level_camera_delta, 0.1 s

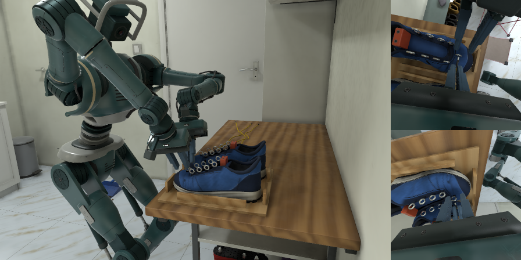R -52 335 832, 29 87 39, -94 18 29, 22. L -27 341 886, 1 87 -49, -94 16 28, 4. Base. Camera 435, -1 27 96, 100 3 0

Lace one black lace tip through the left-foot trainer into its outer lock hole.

R504500498500501500488 L501506498500501499496 B500500500
